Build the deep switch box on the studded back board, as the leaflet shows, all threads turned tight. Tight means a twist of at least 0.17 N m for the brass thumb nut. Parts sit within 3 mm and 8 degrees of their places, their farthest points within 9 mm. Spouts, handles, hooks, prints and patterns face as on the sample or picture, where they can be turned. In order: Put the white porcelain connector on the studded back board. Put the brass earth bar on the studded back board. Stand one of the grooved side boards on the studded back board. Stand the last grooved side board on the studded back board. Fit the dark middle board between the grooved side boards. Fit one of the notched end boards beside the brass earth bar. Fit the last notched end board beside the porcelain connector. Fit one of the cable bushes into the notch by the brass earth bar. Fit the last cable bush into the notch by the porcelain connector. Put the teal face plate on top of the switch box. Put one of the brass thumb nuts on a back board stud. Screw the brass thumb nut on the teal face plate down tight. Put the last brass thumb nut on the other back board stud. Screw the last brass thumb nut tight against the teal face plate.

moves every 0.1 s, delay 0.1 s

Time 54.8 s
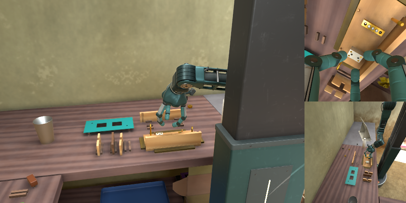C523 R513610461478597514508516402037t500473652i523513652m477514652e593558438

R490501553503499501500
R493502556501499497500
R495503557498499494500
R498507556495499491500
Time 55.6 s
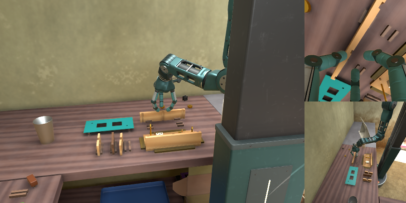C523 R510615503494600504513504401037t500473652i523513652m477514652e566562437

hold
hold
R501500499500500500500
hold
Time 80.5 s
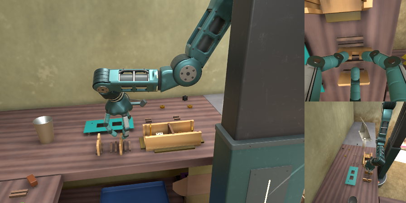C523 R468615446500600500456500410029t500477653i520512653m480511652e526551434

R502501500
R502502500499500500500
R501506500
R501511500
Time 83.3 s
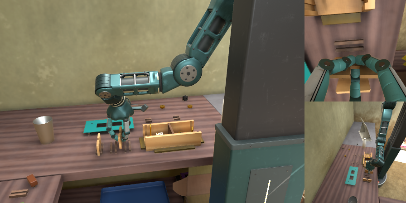C523 R469620446499600500456499410004t500492652i506504652m486508652e526551434

R507493504502500506500
R517485508504500512500
R530476512505499515500
R538468515506499515500
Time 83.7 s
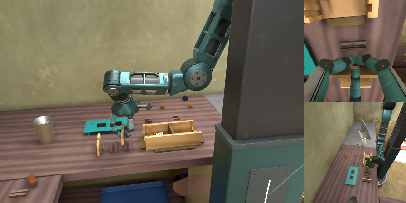C523 R473616449489599503456498410004t500492652i506504652m486508652e535555435

R545467518506499514500
R552470519506499512500
R557478519506499510500
R559489517506498508500
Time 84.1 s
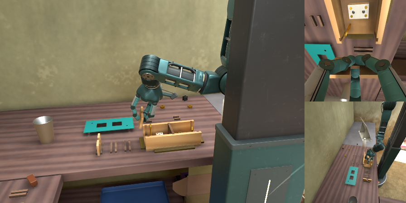C523 R492603456469595511458497409004t500492652i506504652m486508652e563562436

R559497514
R559500511502499499500
R557500508501499495500
R555500505499498491500
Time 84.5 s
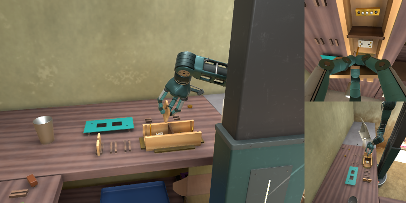C523 R517601462466593514460500408004t500492652i506504652m486508652e592558436

R551502503496498488500
R546505501494499486500
R536511500493499485500
R522520500492499485500
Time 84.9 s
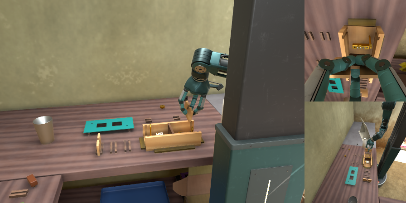C523 R538603463482598508462500407004t500492652i506504652m486508652e605553429

R510524500493500488500
R503521500
R501513500499500498500
R501506500
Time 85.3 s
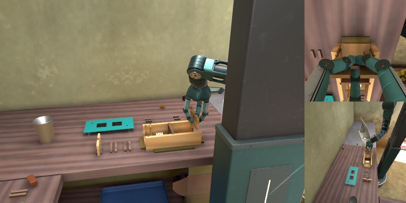C523 R542612463496600500463498407004t500492652i506504652m486508652e601554425

hold
hold
hold
hold
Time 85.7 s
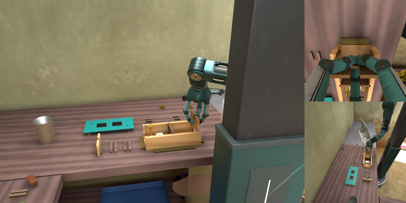C523 R543612462496600500463498407004t500492652i506504652m486508652e601554425

hold
hold
R499499500
hold
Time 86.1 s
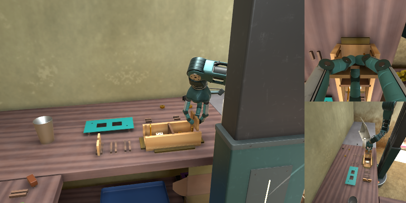C523 R543612463496600500463498407004t500492652i506504652m486508652e601554425

hold
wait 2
R501500500
hold
hold
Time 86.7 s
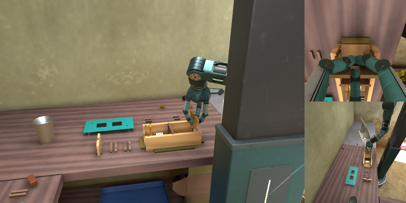C523 R542612463496600500463498407004t500492652i506504652m486508652e601554425

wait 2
R500502500
R500504500
R500505500500499501500
R500505500
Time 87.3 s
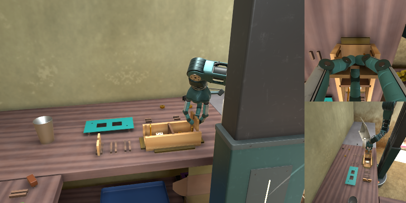C523 R543613463496600500463498407004t500492652i506504652m486508652e601554425

R501503500500500500500
hold
hold
hold
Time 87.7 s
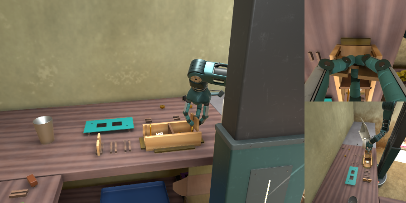C523 R543614463495600500463498407004t500492652i506504652m486508652e601554424

R500494500
R500490500
R500497499502500500500
R500505499504499500500
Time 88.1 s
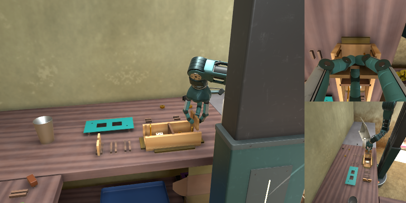C523 R543612463495600500463498407004t500492652i506504652m486508652e601554424

R500505499506499500500
R500499499507499500500
R500497499506499501500
R499497499505500501500
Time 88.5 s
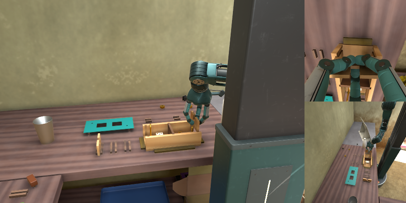C523 R543613462495599509465506407004t500492652i506504652m486508652e604553430

hold
R500499500501500500500
hold
R500500500
hold
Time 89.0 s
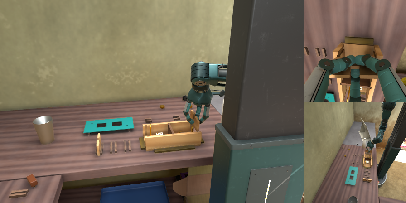C523 R543612462494599512465509407004t500492652i506504652m486508652e605553433

R500498500
R500496500
R500499500498500500500
R500503500496500500500
R500503500494501500500
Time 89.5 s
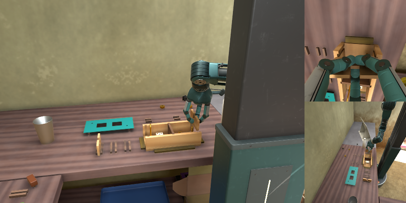C523 R543612462494599511465508407004t500492652i506504652m486508652e605553432

R501501500493501500500
R500499500494501500500
R500499501496501500500
hold
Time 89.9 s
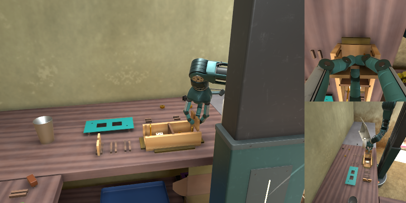C523 R543612462495600502463500407004t500492652i506504652m486508652e603553426

hold
hold
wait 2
R501500499
hold
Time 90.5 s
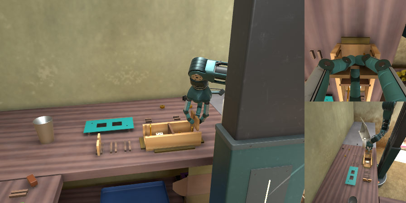C523 R543612462494600501463499407004t500492652i506504652m486508652e602554425

hold
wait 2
R499500501
hold
hold
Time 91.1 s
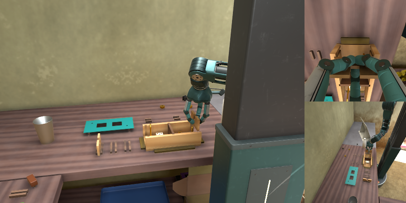C523 R543612462494600501463499407004t500492652i506504652m486508652e602553425

hold
R500502500
R500504500
R500505500
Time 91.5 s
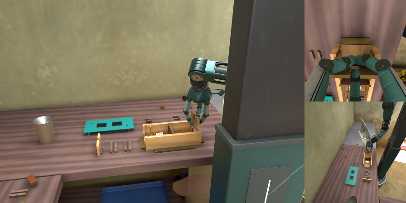C523 R543613462495600501463499407004t500492652i506504652m486508652e602554425

R500505500
hold
R500501500
hold
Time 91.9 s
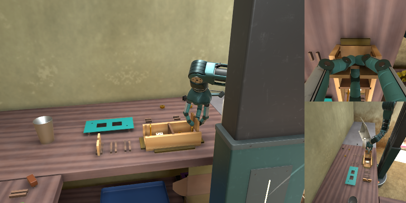C523 R543614462494600501463499407004t500492652i506504652m486508652e602554425

hold
R500503500
R500506500
R500512500
R500517500
R500519500500499501500
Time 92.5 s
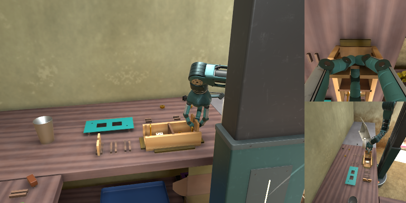C523 R543617462495600501463499407004t500492652i506504652m486508652e602554425

R500518500
R500514500500500500500
R500509500
hold
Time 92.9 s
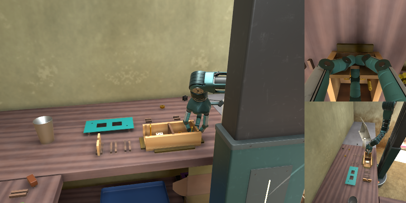C523 R543625462494600501464499407004t500492652i506504652m486508652e601554425

Ri491495494m512493494
Rt500502498i496497496m508495496
R500500500t500493500i505503500m501499499
Rt500487501i511506501m496502500
Rt500487501i512507501m496503500
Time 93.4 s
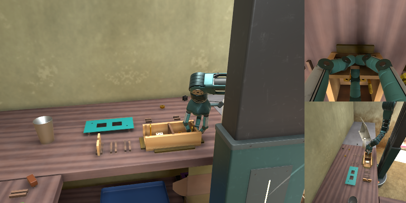C523 R543625462494600501464499407006t500491651i507504651m486508652e601554425

Rt500490501i512507501m495503500
Rt500497500i505503500m498501500
R500499500
R500493500i499499500
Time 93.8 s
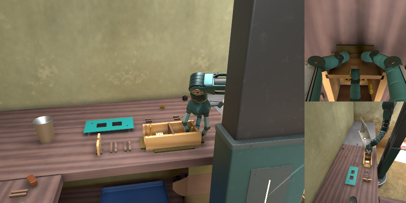C523 R543625462494600501464499407028t500478652i520511652m481511652e601554425

R500484500t500499500i500500501m499501500
R500471500
R500462500500500501500
R495462500504498506500
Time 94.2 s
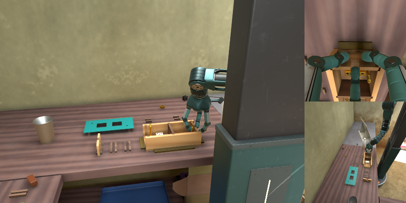C523 R543619462494600501464499407028t500477652i520511653m481511652e602554425

R487468501507495511500
R474481503510491514500
R461492504512487515500
R452498503512485515500
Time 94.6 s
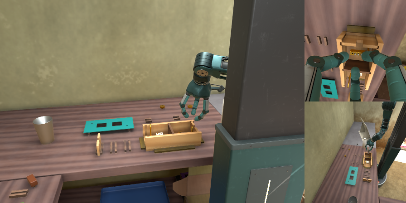C523 R537606463480598509470503405029t500477652i520511653m480511652e607551429

R448500502511484514500
R446500500510484511500
R446500498510485508500
R445500496509485505500
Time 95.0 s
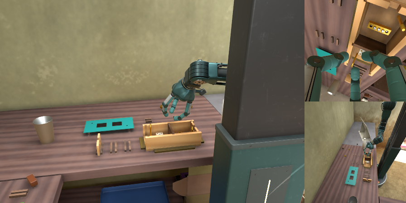C523 R515605464459590517491515402029t500477652i520511653m480511652e603554436

R445500495507485502500
R443500493505485499500
R443500490504485496500
R442499488503485492500
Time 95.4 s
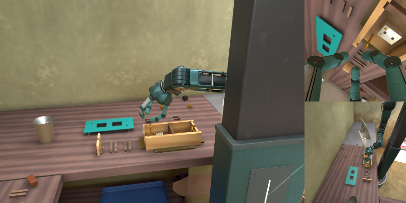C523 R491605462452586517512525404029t500477652i520511653m480511652e586560437

R442500486502485488500
R442506484501484485500
R443514481500484483500
R447519481499485482500
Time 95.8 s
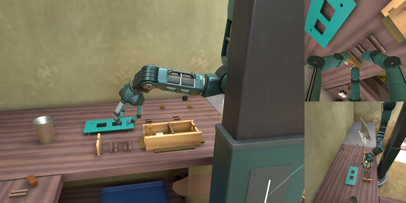C523 R467606456464593510537524410029t500477652i520511653m480511652e560561436

R452521481498487481500
R462517485496490482500
R474509489496493483500
R488503495497496489500
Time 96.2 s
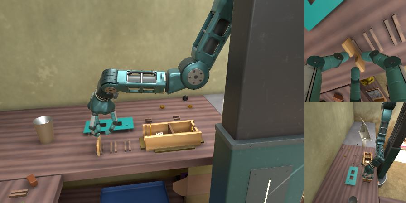C523 R447614448489599503558509419029t500477652i520511653m480511652e529553435

hold
R502500500500500499500
R502500500500500500500
hold
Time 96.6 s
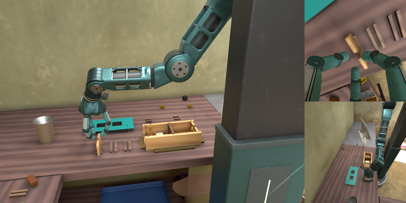C523 R444615446500600500562500421029t500477652i520511653m480511652e521548435

R500505500
R500510500
R501518500
R501525501t500501500i498499499m501499500
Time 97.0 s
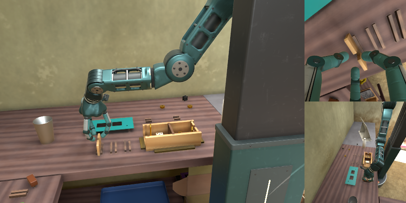C523 R444617446500600500562500421029t500477652i520511653m480511652e520548435

R500523501t500505500i495497499m504498500
R499516500500500500500i495497500
R500509500t500505500m504498500
Rt500505500i496498500m504498500
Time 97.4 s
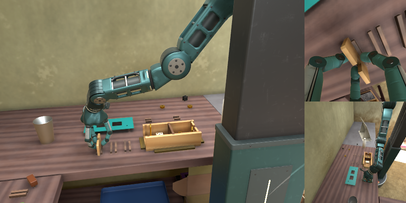C523 R444626446500600500562500421022t500481652i516509652m483510652e517546435

R500500500t500505500i495497500m504498500
Rt500505500i495497500m504498500
Rt500505500i499500500m504497500
Rt500499500m505497500
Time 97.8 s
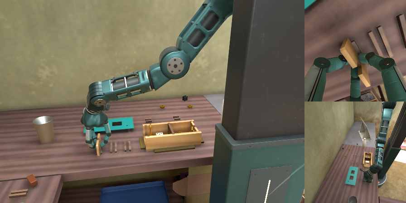C523 R444627446500600500562500421013t500486653i513507653m486508653e517545435

Rm505497500
Rm506497499
Rm504498499
Rt500505498i494496497m505497496
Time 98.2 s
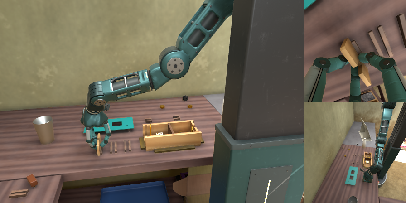C523 R444627446500600500562500421012t500485653i514508653m490506654e517545435

R501498500t500508497i489494495m509495494
R501495500t500510496i486492493m512493493
R500489500
R500484500m511494494
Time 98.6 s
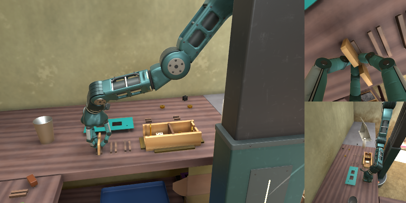C523 R445626446500600500562500421007t500489651i513508653m491505652e518546435

R500485500
R500490500
R500495500
R500498500
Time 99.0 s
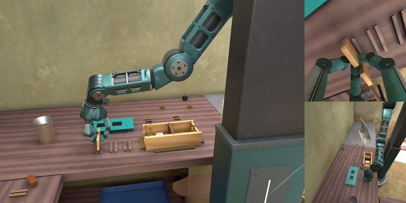C523 R444620446500600500562500421006t500490651i513508653m492505652e520547435

hold
hold
R508492502500500505500
R518484504501500510500
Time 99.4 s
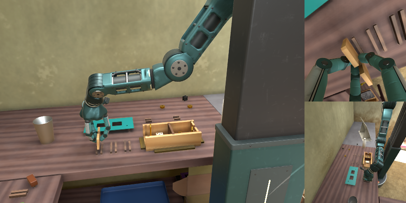C523 R444620446499600500562501421006t500490651i513508653m492505652e520547435

R535478508502500511500
R546475510502500510500
R554482512502501507500
R558492512
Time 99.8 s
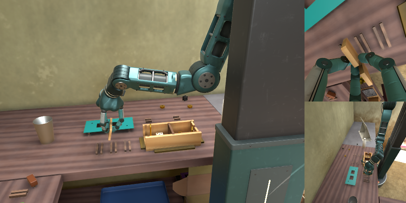C523 R459610450484599502561512421006t500490651i513508653m492505652e541558436

R558498511501500499500
R557500510500500495500
R548501507499501490500
R536501505499501487500
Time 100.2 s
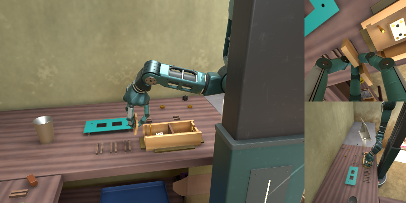C523 R483609454487599503560511421006t500490651i513508653m492505652e565562436

R520503503498500486500
R507506502497500486500
R500505501498500489500
R499502500
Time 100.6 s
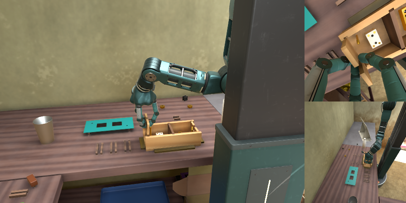C523 R491611455506600500561496421006t500490651i513508653m492505652e565562437

hold
hold
hold
R500501500
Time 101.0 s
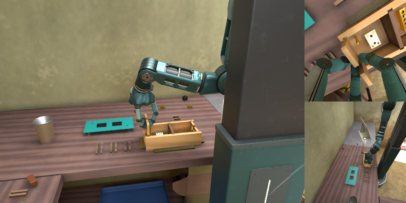C523 R491611455508600500561495421006t500490651i513508653m492505652e562562437

hold
hold
R500501500
R500504500
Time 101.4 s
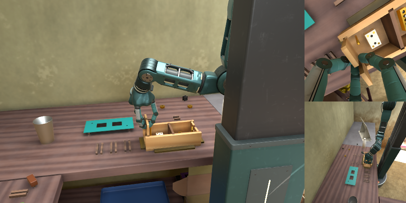C523 R491612455508600500561495421006t500490651i513508653m492505652e562562437

R500505500
R500504500
R500503500
hold
